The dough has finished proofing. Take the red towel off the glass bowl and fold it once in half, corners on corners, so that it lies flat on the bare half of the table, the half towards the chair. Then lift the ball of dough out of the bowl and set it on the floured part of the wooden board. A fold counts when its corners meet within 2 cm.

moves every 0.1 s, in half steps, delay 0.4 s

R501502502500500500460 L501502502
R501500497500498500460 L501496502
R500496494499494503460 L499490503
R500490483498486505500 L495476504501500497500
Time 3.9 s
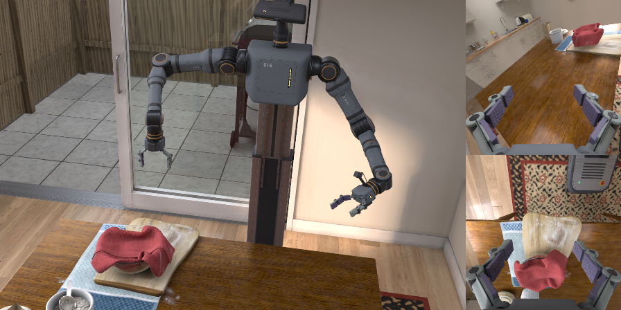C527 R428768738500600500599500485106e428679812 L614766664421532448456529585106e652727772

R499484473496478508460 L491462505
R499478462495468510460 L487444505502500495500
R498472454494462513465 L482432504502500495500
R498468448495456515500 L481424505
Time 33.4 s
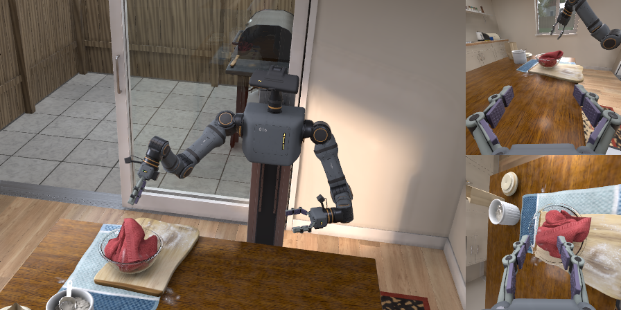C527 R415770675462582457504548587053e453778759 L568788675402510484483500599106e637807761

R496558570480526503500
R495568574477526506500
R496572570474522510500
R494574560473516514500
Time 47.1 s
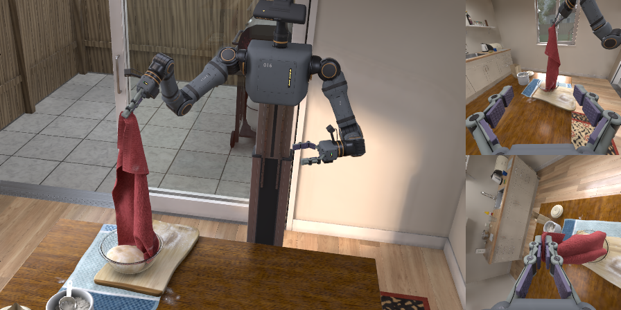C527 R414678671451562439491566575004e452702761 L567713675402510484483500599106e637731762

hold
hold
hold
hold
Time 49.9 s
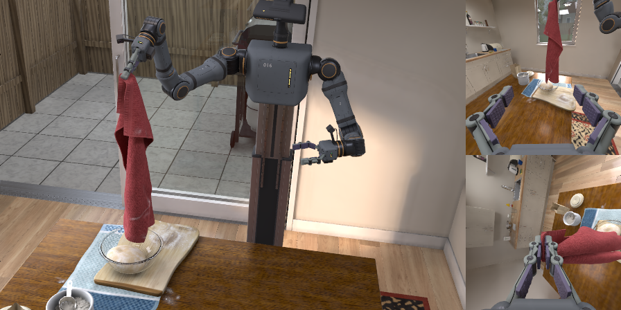C527 R415641672469557424493579561004e449680753 L567713675402510484483500599106e637731762

R613498495495454508500
R612514493496452512500
R612524493497452514500
R612528493497452514500
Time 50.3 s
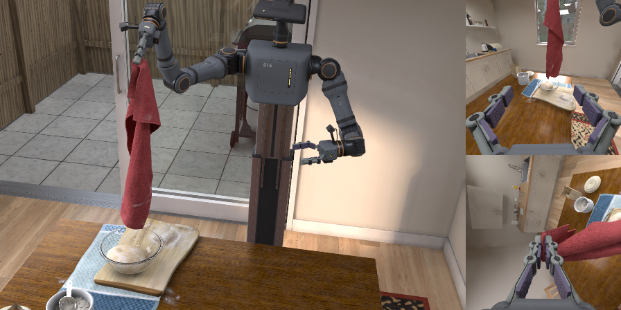C527 R427629671487554417487582555004e451673750 L567713675402510484483500599106e637731762

R614528492498452513500
R612528491498452513500
R610530492500452513500
R605534491500452513500
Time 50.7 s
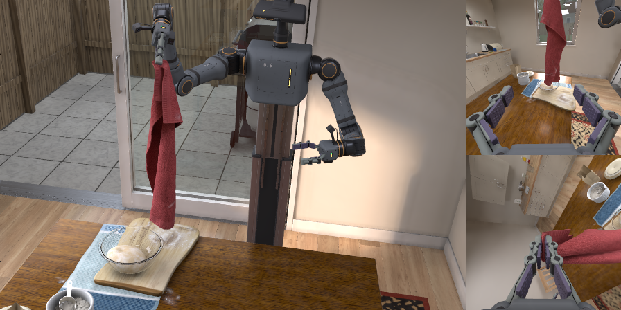C527 R445629670506552414469582547004e453676748 L568713675402510484483500599106e637731762

R599538492500452513500
R595544491500450513500
R588548491500452511500
R586550492498452511500
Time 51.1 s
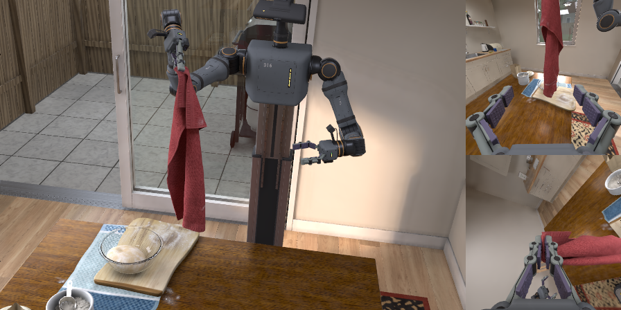C527 R463634668524552418451580536004e458680745 L568713675402510484483500599106e637731762

R585550493498452511500
R585550493496452512500
R576546493495456510500
R568542494495462508500
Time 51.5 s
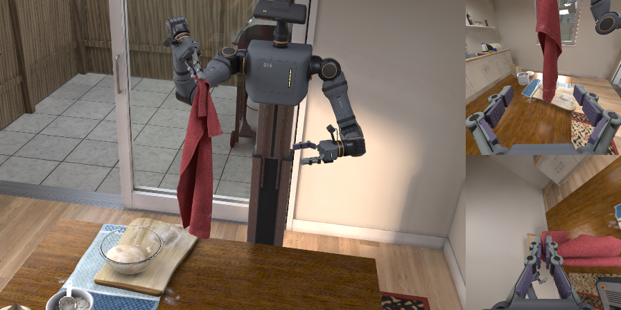C527 R481641665543555428437575519004e466684741 L568713675402510484483500599106e638731762

R552532498496470506500
R536524500497478503500
R520514501
R510506503
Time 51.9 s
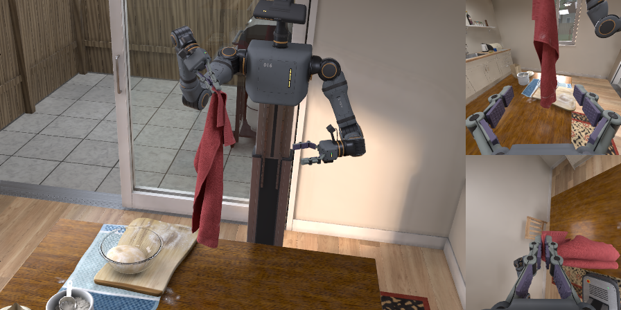C527 R493648663555557439430571503004e471687739 L568713675402510484483500599106e638731762

hold
hold
hold
hold
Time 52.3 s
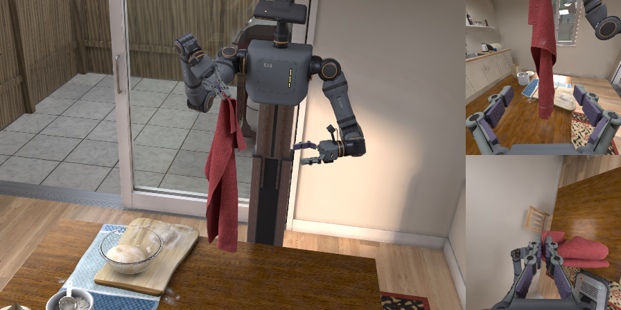C527 R500653662562557446428569491004e475689738 L568713675402510484483500599106e638731762

hold
R498500505
hold
hold
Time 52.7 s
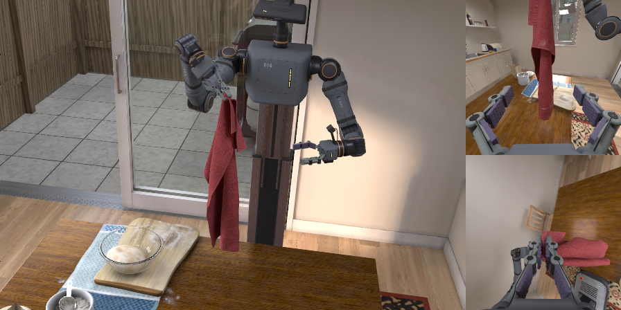C527 R500653662562557447429569491004e475689738 L568713675402510484483500599106e638731762

hold
R499502504
hold
hold
